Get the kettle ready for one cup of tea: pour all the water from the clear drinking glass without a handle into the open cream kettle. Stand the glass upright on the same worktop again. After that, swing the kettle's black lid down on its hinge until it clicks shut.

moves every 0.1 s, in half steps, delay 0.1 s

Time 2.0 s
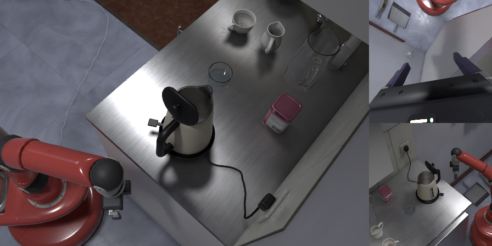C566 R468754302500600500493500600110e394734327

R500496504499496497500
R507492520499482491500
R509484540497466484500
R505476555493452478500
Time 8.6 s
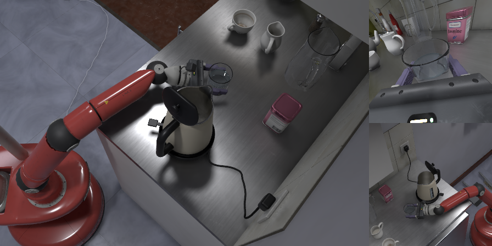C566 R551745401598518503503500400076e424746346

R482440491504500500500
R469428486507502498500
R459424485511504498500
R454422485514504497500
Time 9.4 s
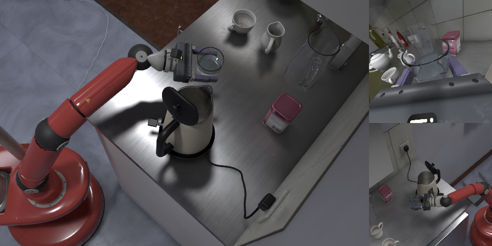C566 R537716396599515502500514401076e415741344

R469438474511502498500
R477450476
R480458484504500500500
R486474491503500499500
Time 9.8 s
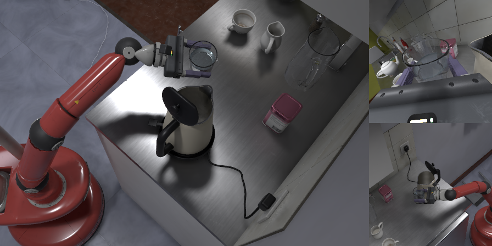C566 R531704391599515502499520402076e414740344

R493488495
hold
hold
R495490490505500498500
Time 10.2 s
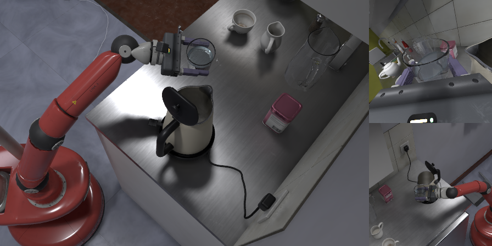C566 R530702391599514502499521402076e413740344

R494482483512498496500
R491472478517498496500
R492466476521498495500
R492462469526500495500
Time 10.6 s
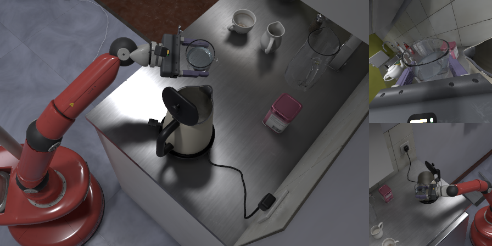C566 R529698388599512504501530405076e411739342

R491460462527500495500
R488462457527500497500e498500482
R489468455527502497500
R494478459526504499500
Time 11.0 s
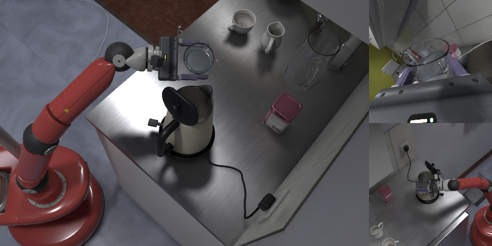C566 R528692381599508506502546411076e410739339

R495486468524504498500
R496492477522506500500
R494494481520508499500
R497494486520508499500
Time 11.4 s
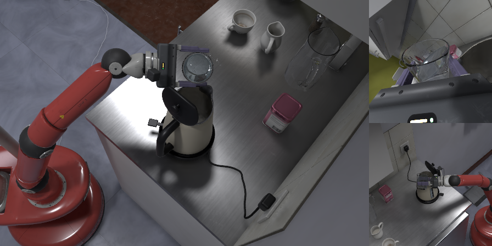C566 R527689374600507504499563422076e408738337

R497494486520508499500
R497496486520506499500
R497494484520506497500
R497494486520506497500
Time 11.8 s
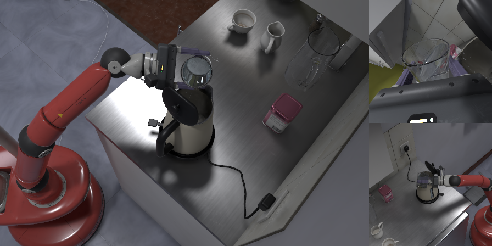C566 R527688371600506499495574432076e407738338

R498496489520506499500
R498496489520506499500
R498496489520504497500
R497496486520504497500
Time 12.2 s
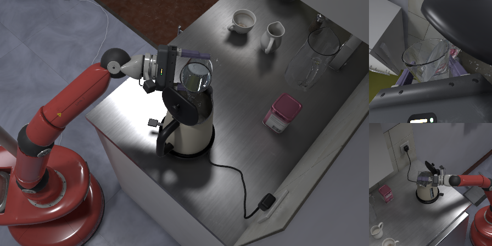C566 R527688369600505496494583444076e407738338

R497496484520504497500
R499496487520504499500
R499496487520504499500
R499496487520504497500
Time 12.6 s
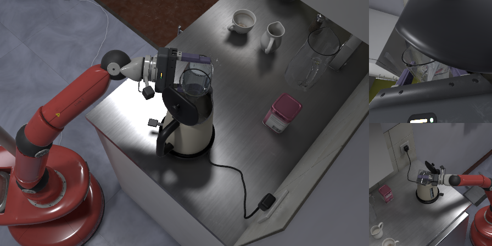C566 R527688367600504493493590458076e407737338

R499496487518504496500
R499496487518502496500
R498498489520502497500
R496496488520504497500
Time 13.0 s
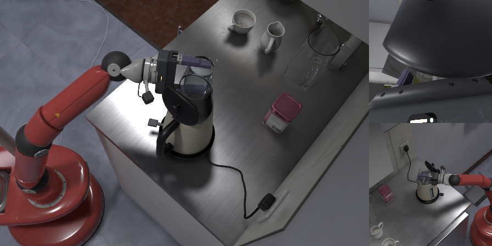C566 R528688365600503492495596471076e406737338

R497496490518502496500
R500494489519502494500
R498494489519504494500
R496492492521504495500
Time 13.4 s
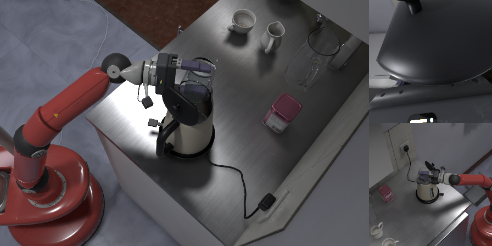C566 R528687363599501490497599485076e405737338

R496492492522502493500
R499492491524504492500
R499492491526504493500
R498492495527504491500
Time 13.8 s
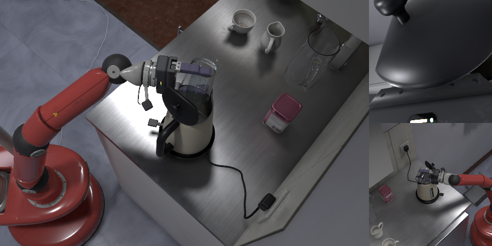C566 R528686362599498487502600503076e405737338

R498490493527504491500
R498490495524504492500
R500492496522504493500
R499494497517504494500
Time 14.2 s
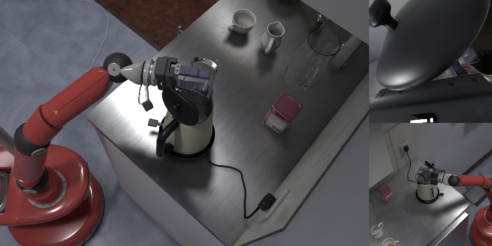C566 R528685361599495484508597521076e406737339

R499494497513502494500
R498496499
R499498497503500499500
R497498497
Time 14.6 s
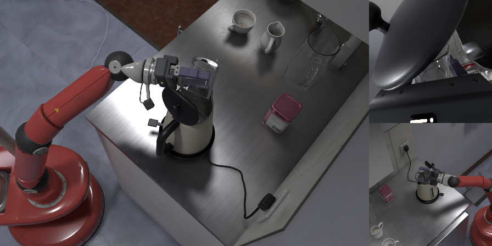C566 R528684361598494482512595528076e406737340

hold
hold
hold
hold
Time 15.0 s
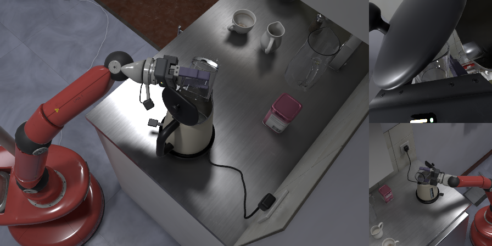C566 R528684361598494482511595529076e406737340

hold
hold
hold
hold
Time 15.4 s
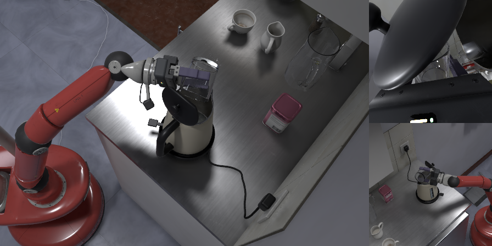C566 R528684361598494482511595529076e406737340

hold
hold
hold
hold
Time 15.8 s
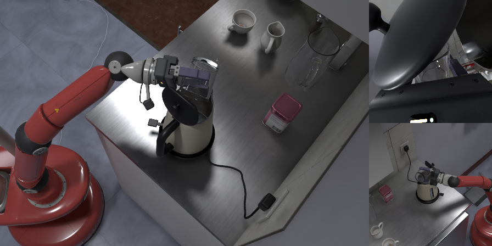C566 R528684361598494482511595529076e406737340

hold
hold
hold
hold
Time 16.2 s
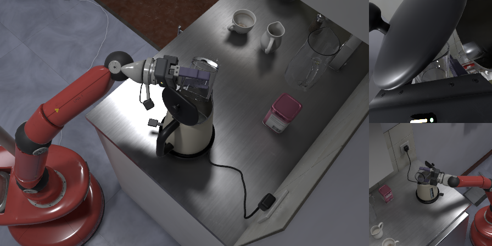C566 R528684361598494482511595529076e406737340

hold
R499500497490498503500
R496502499476496506500
R496504500466496511500
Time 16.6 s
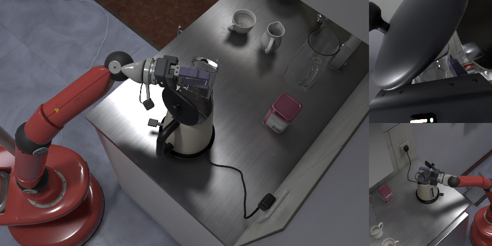C566 R528685361598494483510597523076e405737339

R495506502458494514500
R498510506454492515500
R496508511453492512500
R495504526452494510500
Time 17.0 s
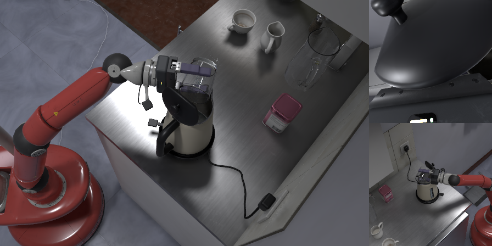C566 R528687362599500489499600492076e405737338

R494500538450494507500
R489486547451492505500
R481474546452492503500
R479474545450494503500
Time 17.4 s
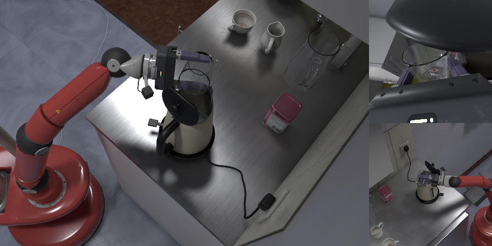C566 R526686371600502494496590456076e408738341

R486486542450494503500
R495504541450492503500
R502522539451492505500
R511544538451494505500e509504499
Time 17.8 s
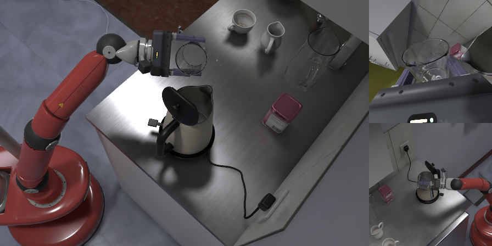C566 R524685381600503498497567425076e411739344

R523564536453494506500e507502492
R529576532457494507500
R531580531461494507500
R535582526466494506500
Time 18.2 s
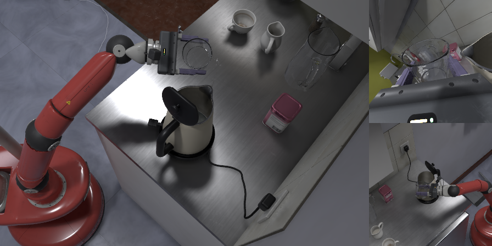C566 R529699389600508501498538407076e412740343

R538584523469494508500
R540584519474494507500
R540584519476494506500
R540582519477496504500
